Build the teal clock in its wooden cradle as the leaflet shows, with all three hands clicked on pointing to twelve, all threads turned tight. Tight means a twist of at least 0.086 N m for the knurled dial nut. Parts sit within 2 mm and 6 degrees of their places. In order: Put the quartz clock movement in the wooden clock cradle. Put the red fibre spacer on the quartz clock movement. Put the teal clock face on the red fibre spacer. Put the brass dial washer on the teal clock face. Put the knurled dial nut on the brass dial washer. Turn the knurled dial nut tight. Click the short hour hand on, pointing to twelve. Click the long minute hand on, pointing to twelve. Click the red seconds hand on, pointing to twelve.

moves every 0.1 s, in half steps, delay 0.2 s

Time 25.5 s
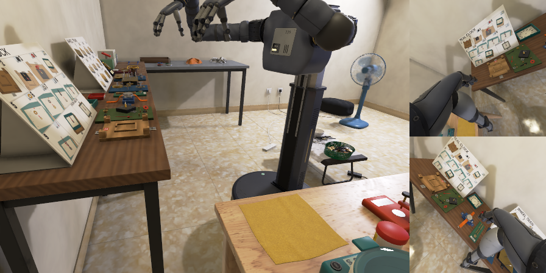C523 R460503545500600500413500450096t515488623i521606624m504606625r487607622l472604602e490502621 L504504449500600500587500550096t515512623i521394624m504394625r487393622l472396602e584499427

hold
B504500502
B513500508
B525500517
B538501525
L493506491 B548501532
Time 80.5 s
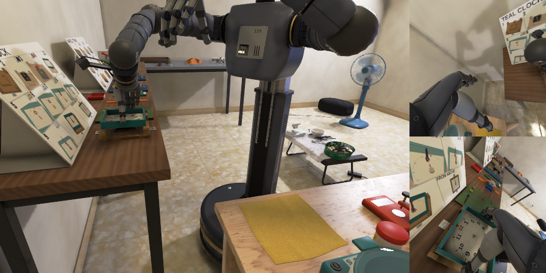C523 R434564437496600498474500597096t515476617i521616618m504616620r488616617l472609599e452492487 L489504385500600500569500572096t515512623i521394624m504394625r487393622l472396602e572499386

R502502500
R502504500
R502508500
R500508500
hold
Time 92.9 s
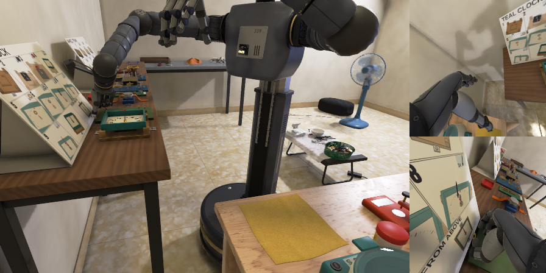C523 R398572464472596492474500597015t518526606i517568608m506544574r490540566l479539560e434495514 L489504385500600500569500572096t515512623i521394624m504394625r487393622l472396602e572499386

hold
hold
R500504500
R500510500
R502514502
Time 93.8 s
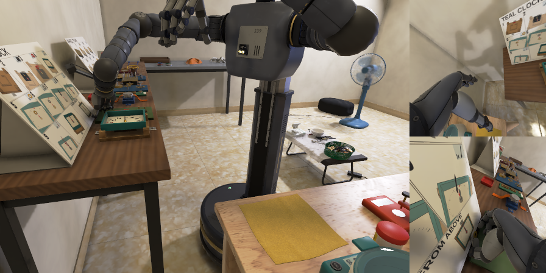C523 R398575465472596492474500597015t518526606i517568608m506544574r490540566l479539560e434496513 L489504385500600500569500572096t515512623i521394624m504394625r487393622l472396602e572499386

hold
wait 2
R498502500500498500500
R496504500500496500500i500501500
hold
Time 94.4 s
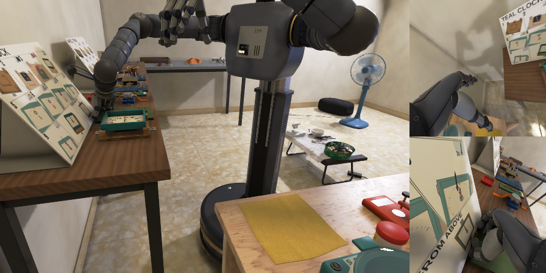C523 R398576465472596492474500596015t518526606i517568608m506544574r490540566l479539560e434497513 L489504385500600500569500572096t515512623i521394624m504394625r487393622l472396602e572499386

hold
Rt499500500
hold
Ri500499500
hold
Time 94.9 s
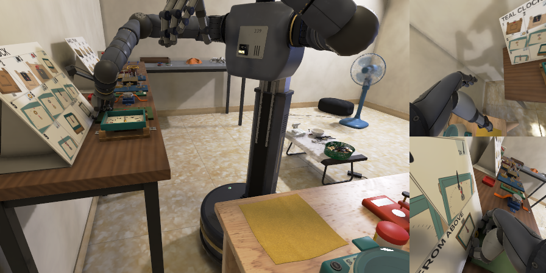C523 R397577465472596492472500596015t518526606i517568608m506544574r490540566l479539560e434497513 L489504385500600500569500572096t515512623i521394624m504394625r487393622l472396602e572499386

hold
R500502500
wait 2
Rt500505500i500495500
hold
Ri501495500
Ri501495500
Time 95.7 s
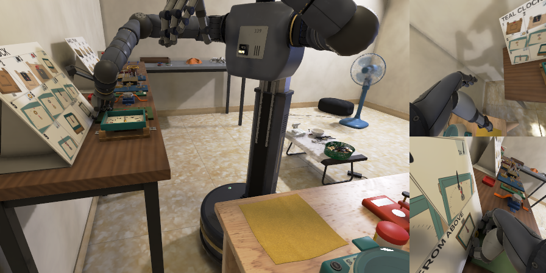C523 R397577464472596492473500596010t518529606i518564608m506544574r490540566l479539560e434497513 L489504385500600500569500572096t515512623i521394624m504394625r487393622l472396602e572499386

Rt500502500i501495500
Ri500495500
Rt499503500i500495500
Rt499504500i500495500
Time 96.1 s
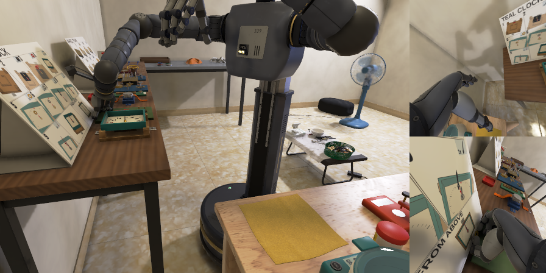C523 R397577465472596492473500596005t518531606i518559608m506544574r490540566l479539560e434497513 L489504385500600500569500572096t515512623i521394624m504394625r487393622l472396602e572499386

Rt499504500i500495500
Rt500504500i500500499
Rt500504500i500501499
Rt500499500i500499499
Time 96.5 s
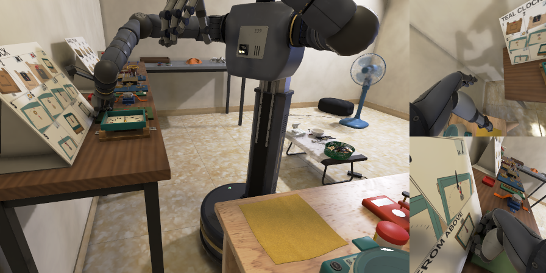C523 R397577465472596492473500596001t517534606i518556609m506544574r490540566l479539560e434497513 L489504385500600500569500572096t515512623i521394624m504394625r487393622l472396602e572499386

Rt500500499i500496499m500500499r500500499l500500499
Rt500501498i501495498m500500497r500500497l500500497
Rt500502499m500500497
Ri500497499m500500497r500500497l501500497
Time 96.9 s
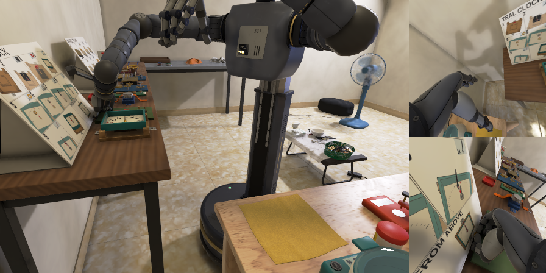C523 R397577465472596492472500596000t518536605i519554607m506544573r490540565l479539559e434497513 L489504385500600500569500572096t515512623i521394624m504394625r487393622l472396602e572499386

Rt500502500i500498500m500500497r500500497l501501498
Rt500500501i500499501m500500497l501501498
Rm500500497r500501498l500501498
Rt500501500i500499500
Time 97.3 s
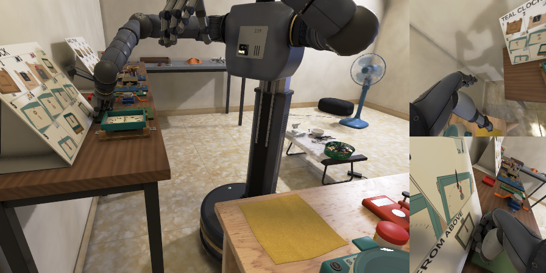C523 R397577465472596492473500596000t518538605i519551606m507544569r490540561l479540555e434497513 L489504385500600500569500572096t515512623i521394624m504394625r487393622l472396602e572499386

hold
R500494500t500501500i500501500m500500501r500501500l500500501
R500480500502498498500t500497501i499506501m500500502r500500502
R500472502502494496500t500493501i498512501m500500505l500500503
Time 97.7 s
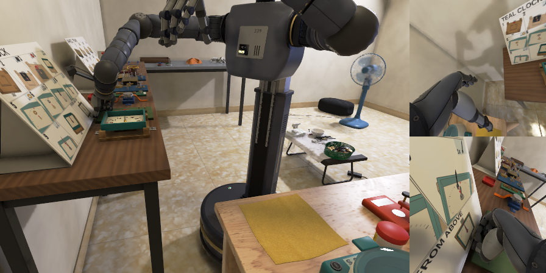C523 R397577465472596492473500596000t518538605i519551607m507544567r490541560l479541554e434497513 L489504385500600500569500572096t515512623i521394624m504394625r487393622l472396602e572499386

R502476504503486492500t500491502i498512501m500500505r500500502l500498505
R503484508503480488500m499500505r500500502l501498503
R503488512505476486500t500497500m499500502r500500502l500499502
R505490516505476488500i500501500m500500501r500500502
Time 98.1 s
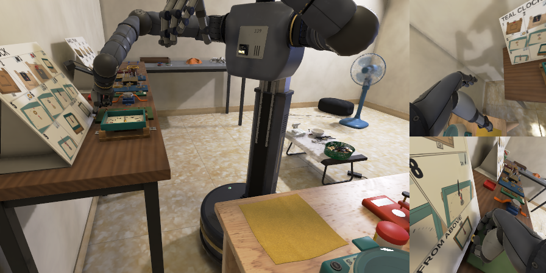C523 R398572465476597492465500594008t518530607i518563608m507543572r490541562l478539558e434494515 L489504385500600500569500572096t515512623i521394624m504394625r487393622l472396602e572499386

R508492521505478488500m500500501r500500502l500500501
R512496523507478489500
R512498525507478489500r500499501
R512498525507478489500r500499501
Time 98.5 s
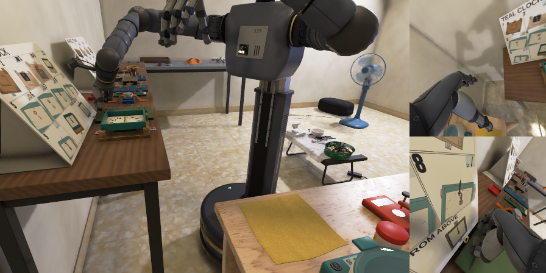C523 R400570470488599493448500585010t518529607i518565608m506543574r490541565l478539560e431490523 L489504385500600500569500572096t515512623i521394624m504394625r487393622l472396602e572499386

R512500525509478489500
R510502521509480491500
R507504517509480491500
R505504510507484493500
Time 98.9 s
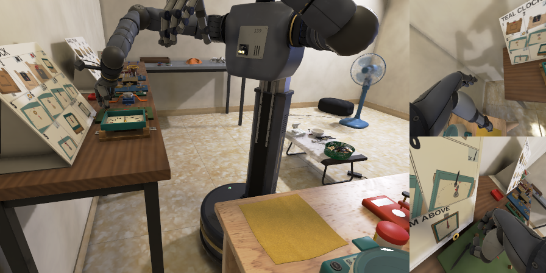C523 R403570475497600497435500576010t518529607i518565608m506543574r490540566l478539560e430488529 L489504385500600500569500572096t515512623i521394624m504394625r487393622l472396602e572499386

hold
hold
hold
R500514502
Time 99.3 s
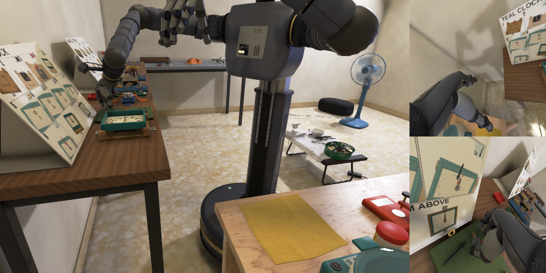C523 R403571476500600500429500571010t518529607i518565608m506543574r490540566l478539560e430488530 L489504385500600500569500572096t515512623i521394624m504394625r487393622l472396602e572499386

R500526502
R500526502e501508492
R500518500e501504492
Re500502496
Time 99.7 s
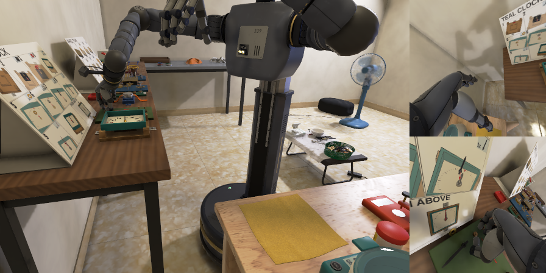C523 R403575477500600500430500571010t518529607i518565608m506543574r490540566l479539560e430490529 L489504385500600500569500572096t515512623i521394624m504394625r487393622l472396602e572499386

R502502500
hold
hold
hold
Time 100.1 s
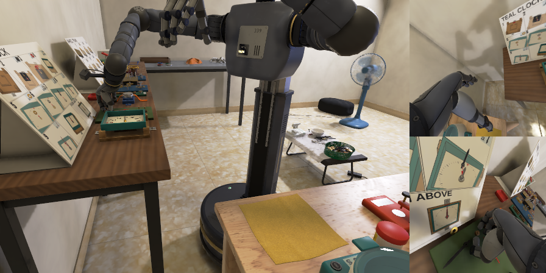C523 R403576477500600500430500571010t518529607i518565608m506543574r490540566l479539560e430490529 L489504385500600500569500572096t515512623i521394624m504394625r487393622l472396602e572499386

hold
hold
R500498498
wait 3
Rt500505500i501495500
hold
Ri500495500
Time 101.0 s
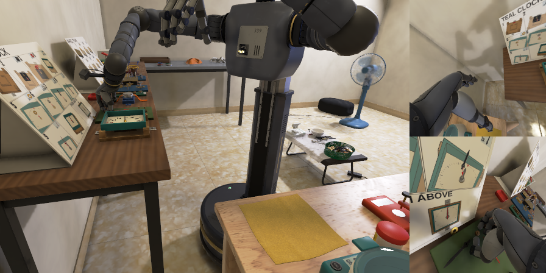C523 R403576476500600500430500571010t518529607i518565608m506543574r490540566l479539560e430490529 L489504385500600500569500572096t515512623i521394624m504394625r487393622l472396602e572499386

Rt500502500i500495500
Ri500495500
Rt500502500i500500499
Rt500499499i500498499
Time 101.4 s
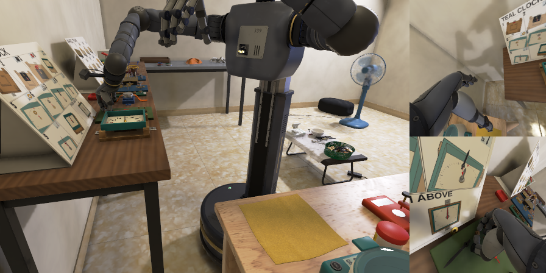C523 R403576477500600500430500571002t518534607i518558609m506543574r490540566l479539560e430490529 L489504385500600500569500572096t515512623i521394624m504394625r487393622l472396602e572499386

Rt500502498i501495498m500500499r500501499l500500499
Rt501505496i502492496m500500497r500500497l501500497
Rt501507496i502491495m500500497
R504500500m500500497r500500497l501501497
R506500501t500507497i501491495m500500497r500500497l501501497
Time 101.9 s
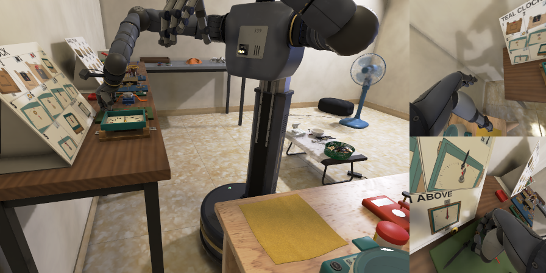C523 R403576477500600500430500571000t518535605i519557608m506543572r490540564l479539558e430490529 L489504385500600500569500572096t515512623i521394624m504394625r487393622l472396602e572499386

R510500503m500500497
R512500503m500500497r500500497l500500498
R514500503i502491496m500500497l500500498
R514500505m500500497r499501497l500500498
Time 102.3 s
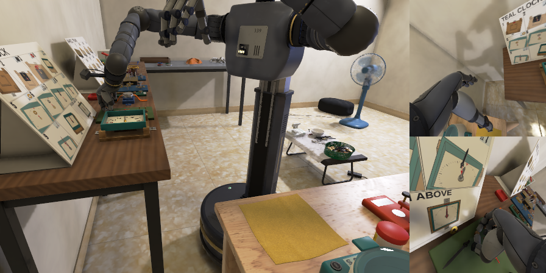C523 R404576477500600500430500571000t518535605i518557608m506543569r491540561l479540555e430490529 L489504385500600500569500572096t515512623i521394624m504394625r487393622l472396602e572499386

R512500505
R510500503m500500497l500501499
hold
Ri501491495m500501498r500501499l500501499
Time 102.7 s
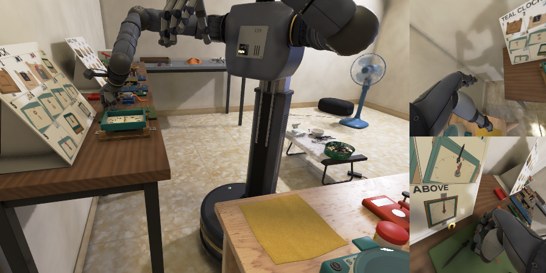C523 R407576477500600500430500571000t518535605i519557608m506543565r490541558l479540552e430490530 L489504385500600500569500572096t515512623i521394624m504394625r487393622l472396602e572499386

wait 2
Rt500504499i500495498
Rt501500500i500499500m500499500
Rt500498500i500502500
Rt500497500i500503500
Rt500495501i500504499
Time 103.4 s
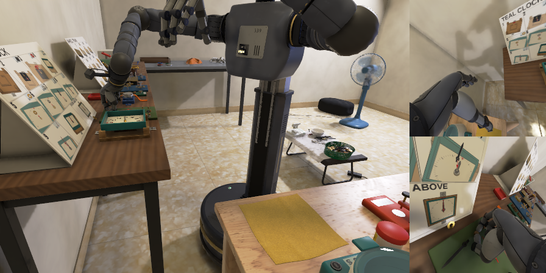C523 R407576478500600500430500571001t518535606i519557609m506544563r490541557l478541551e430490530 L489504385500600500569500572096t515512623i521394624m504394625r487393622l472396602e572499386

R500500500t499492500i499509499m500500503r500499502l500499502
Rt499494500m500500506r500497503l501497503
Rt499497500m500501507r500499506l500499505
Ri499502500m500500506r500500504l500500503
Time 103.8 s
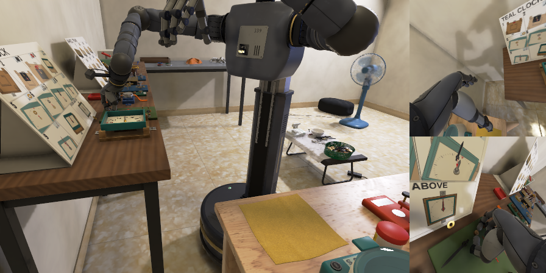C523 R407576478500600500430500571009t518529606i519563608m506543563r490541557l478541552e430490530 L489504385500600500569500572096t515512623i521394624m504394625r487393622l472396602e572499386

Rm500500505r500500503l500500502
R500492500498502500500r500500502l501500502
R500478500m500500502r500500502
R500472498498508504500r500500502l500500502
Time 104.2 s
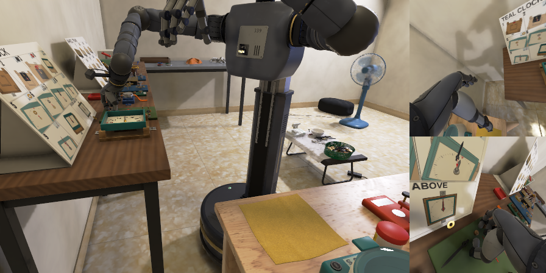C523 R407576478500600500430500571015t517526606i518568608m506543572r490540563l478539556e430490530 L489504385500600500569500572096t515512623i521394624m504394625r487393622l472396602e572499386

R497478494495516508500m500500501r500500502l500500502
R493486485493520509500
R488490477491522509500r500501501
R484494473491522511500
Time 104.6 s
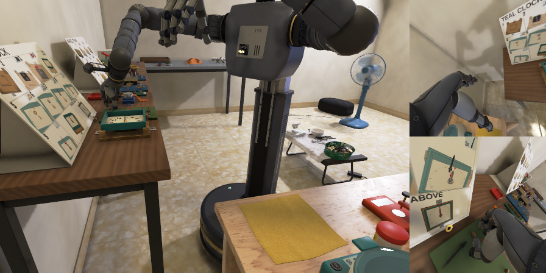C523 R407571477497600498434500575015t517526606i517568608m506543574r490539565l478539559e430488530 L489504385500600500569500572096t515512623i521394624m504394625r487393622l472396602e572499386

R482498470493522511500
R484500471493522511500
R484500471493524511500
R484502473495522514500
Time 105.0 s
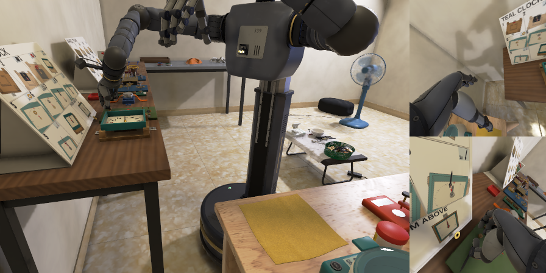C523 R403570470488599493449500586015t517526606i517568608m506543574r490540566l479539560e431490523 L489504385500600500569500572096t515512623i521394624m504394625r487393622l472396602e572499386

R484504473495522514500
R490510479495522512500
R495516490495520512500
R500516498497514508500
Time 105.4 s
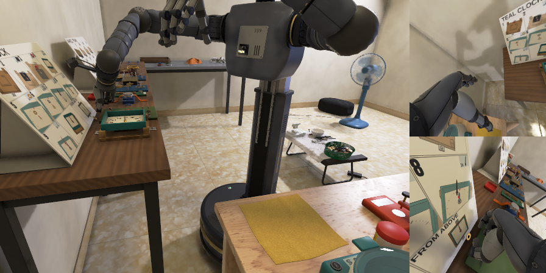C523 R400570465478597492463500593015t517526606i517568608m506543574r490540566l479539560e433492516 L489504385500600500569500572096t515512623i521394624m504394625r487393622l472396602e572499386

hold
R500500500
R500500500
hold
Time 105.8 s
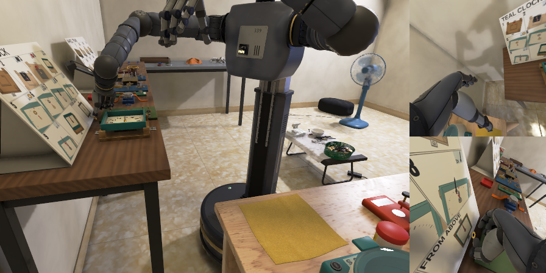C523 R399573463472596492473500596015t517526606i517568608m506543574r490540566l479539560e434495513 L489504385500600500569500572096t515512623i521394624m504394625r487393622l472396602e572499386

R500506500
R498514500
R498518500
R498518500
R498514500
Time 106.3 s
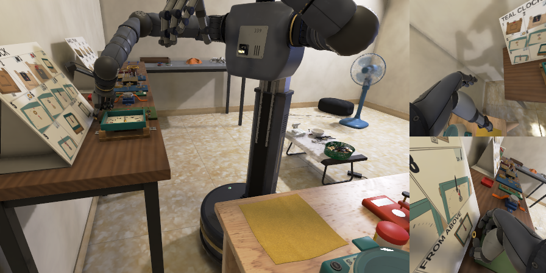C523 R399575463472596492473500596015t517526606i517568608m506543574r490540566l479539560e435496512 L489504385500600500569500572096t515512623i521394624m504394625r487393622l472396602e572499386

R500510500
hold
R500502500
hold
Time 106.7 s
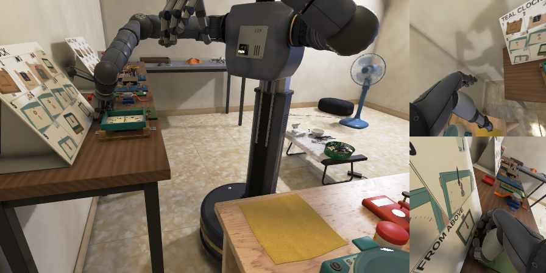C523 R398577463472596492473500596015t517526606i517568608m506543574r490540566l479539560e435498512 L489504385500600500569500572096t515512623i521394624m504394625r487393622l472396602e572499386

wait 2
Rt500505500i500495500
hold
Ri501495500
Ri501495500
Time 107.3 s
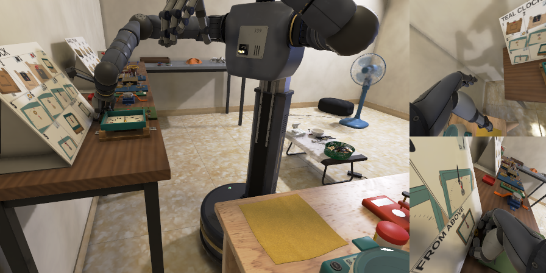C523 R398578463472596492473500596011t517528606i517566608m506543574r490540566l479539560e435498512 L489504385500600500569500572096t515512623i521394624m504394625r487393622l472396602e572499386

Ri501495500
Rt500502500i500495500
Rt500503500i500495500
Rt500504500i500495500
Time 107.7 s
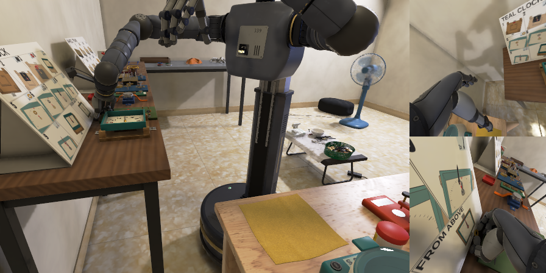C523 R398578463472596492473500596004t517532606i518559608m506543574r490540566l479539560e435498512 L489504385500600500569500572096t515512623i521394624m504394625r487393622l472396602e572499386

Rt501501499i501498498
Rt501503498i501496497m500500497r500500497l500500498
Rl501500497
Rt500503499i500496499m500500497r500500497
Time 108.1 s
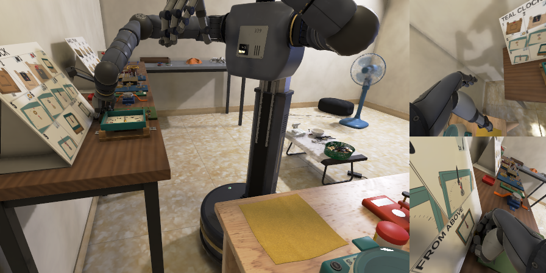C523 R398578463472596492473500596002t517533606i519557608m506543574r490540566l479539560e435498512 L489504385500600500569500572096t515512623i521394624m504394625r487393622l472396602e572499386

Rt500502501i500499501m500500503r500500502l500500502
Rt500503501i500497501m500500503
Rt500503501i500497501
Rt500504500
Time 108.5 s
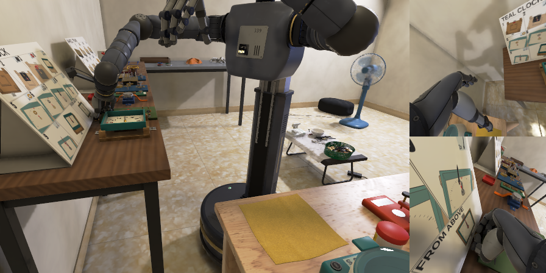C523 R398578463472596492473500596000t518536606i519554607m506543573r490540565l479539558e435498512 L489504385500600500569500572096t515512623i521394624m504394625r487393622l472396602e572499386

Rt500499500i500503500
R500494500t500490500i499513500
R500488500500500496500t499487501i498516500
R502484498503500492500
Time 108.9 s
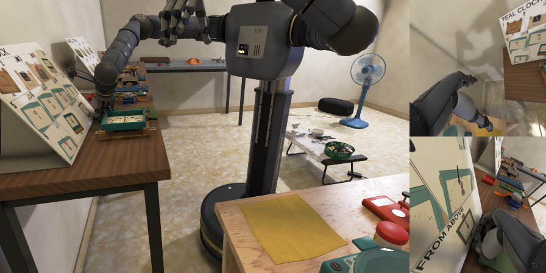C523 R398578463472596492473500596000t518538606i519554608m506543574r490540566l479539560e435498512 L489504385500600500569500572096t515512623i521394624m504394625r487393622l472396602e572499386

R504482496505500488500t500495500i499505500
R506484495503500486500
R504486494503500488500
R504492496503500492500
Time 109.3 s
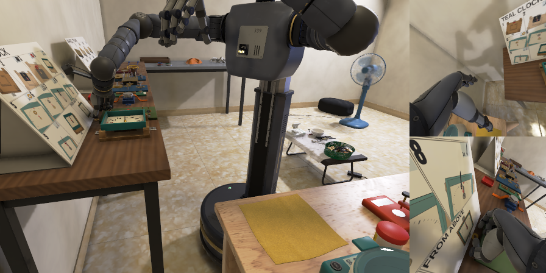C523 R399574463480598494473500596015t517526606i517568608m506543574r490540566l479539560e435496511 L489504385500600500569500572096t515512623i521394624m504394625r487393622l472396602e572499386

hold
hold
hold
R498508504503498490500
R496516504508498483500
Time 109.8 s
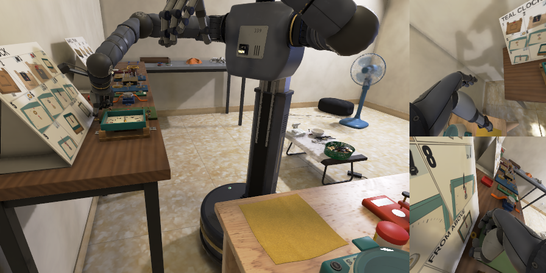C523 R400573462483598495473500596015t517526606i517568608m506543574r490540566l479539560e436496510 L489504385500600500569500572096t515512623i521394624m504394625r487393622l472396602e572499386

R496522502507498485500
R500524500505498488500
R500518500
R500512502
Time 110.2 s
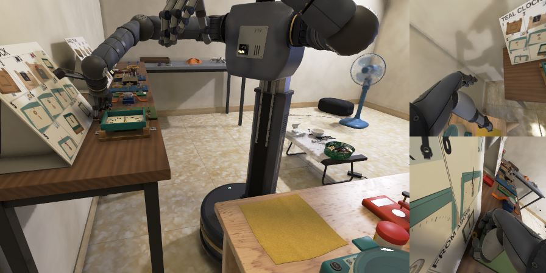C523 R400577463493600499471499596015t517526606i517568608m506543574r490540566l479539560e437500507 L489504385500600500569500572096t515512623i521394624m504394625r487393622l472396602e572499386

hold
R500502500
hold
hold
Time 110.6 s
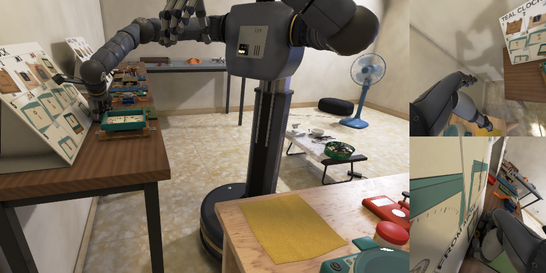C523 R400579463495600500471498596015t517525606i517568608m506543574r490540566l479539560e437501507 L489504385500600500569500572096t515512623i521394624m504394625r487393622l472396602e572499386

Rt500505500i500495500
hold
Ri500495500
Ri500495500
Rt500502500i500495500
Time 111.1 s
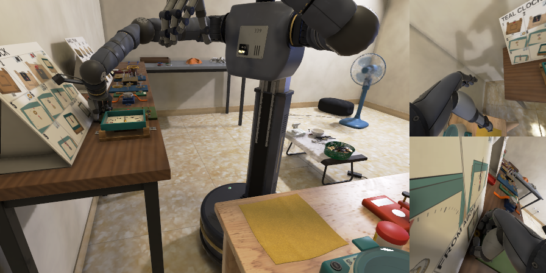C523 R400579463495600500471498596009t517529606i518564608m506543574r490540566l479539560e437501507 L489504385500600500569500572096t515512623i521394624m504394625r487393622l472396602e572499386

Rt500502500i500495500
Rt500503500i500495500
Rt501500500i500499500
Rt500502499i500498499m500500499r500500499l500500499
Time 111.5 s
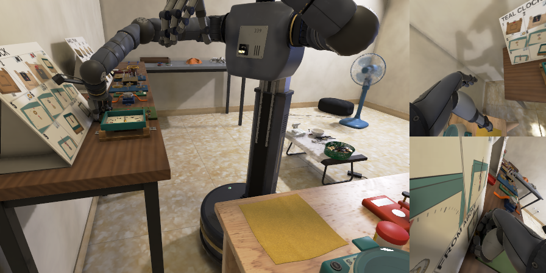C523 R400579463495600500471498596005t517531606i518559608m506543574r490540566l479539560e437501507 L489504385500600500569500572096t515512623i521394624m504394625r487393622l472396602e572499386

Rt501504498i501496498m500500497r500500497l501500497
Rt500504498i501496498
Rt500504498i501494498m500500497r500500497l501501497
Rm500500497r500500497
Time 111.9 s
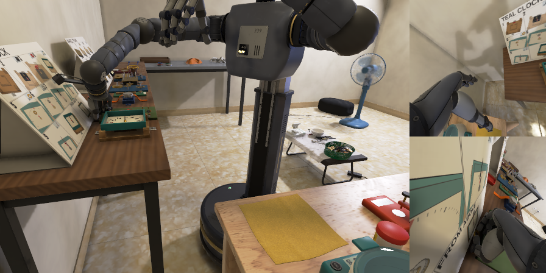C523 R400579463495600500471498596004t518532606i518559608m506543572r490540564l479539558e437501507 L489504385500600500569500572096t515512623i521394624m504394625r487393622l472396602e572499386

Rm500500497r500500497l500500498
Ri501494497m500500497r500500497l500500498
R500498500
R500488500m500500497r500501497l500501498
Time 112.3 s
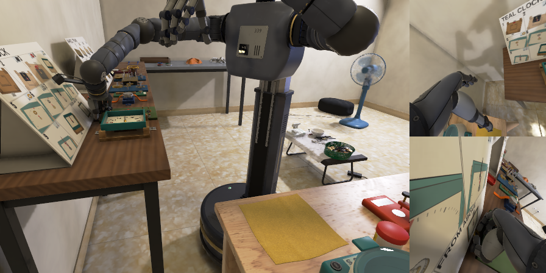C523 R400579463495600500471498596004t518532607i518559608m507543568r490540560l479540554e437501507 L489504385500600500569500572096t515512623i521394624m504394625r487393622l472396602e572499386

R504476502500498498500
R510472503500494496500m500500497l500501498
R516476505500490496500m500501498r499501499
R520478506500490496500
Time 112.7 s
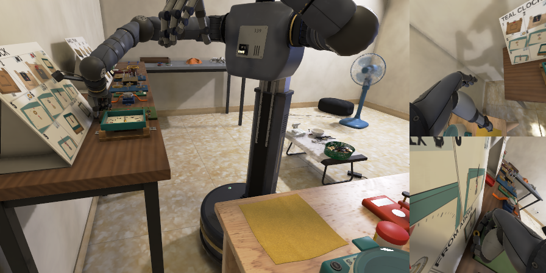C523 R401575463496600500469499595004t518532607i518559608m507543565r491541557l479541552e436499508 L489504385500600500569500572096t515512623i521394624m504394625r487393622l472396602e572499386

R520480506500492496500
R518484506501492494500m500501499r500501499
R514490503500494496500
hold
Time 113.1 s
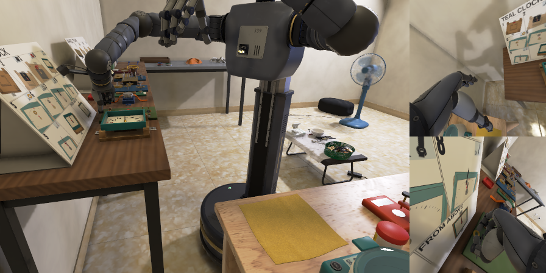C523 R404571464499600500463499593004t518532607i518559608m507544563r490542557l478541552e435495512 L489504385500600500569500572096t515512623i521394624m504394625r487393622l472396602e572499386

R502498500
hold
hold
R502488498500488500500
R504474494500476500500
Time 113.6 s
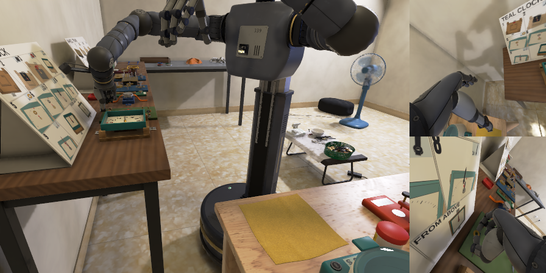C523 R406570464500600500461500592005t518532607i518559608m506545562r490542556l478541551e434494513 L489504385500600500569500572096t515512623i521394624m504394625r487393622l472396602e572499386

R511468489500468500500
R519472484500464500500
R528478474500464500500
R537484465500464500500
